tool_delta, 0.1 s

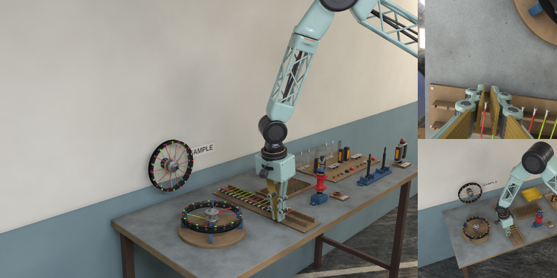R 253 693 1400, 12 99 10, -67 0 74, 10. Base. Camera 733, 0 28 96, 100 0 0

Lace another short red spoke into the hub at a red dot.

R500500500500500500490 B500500500
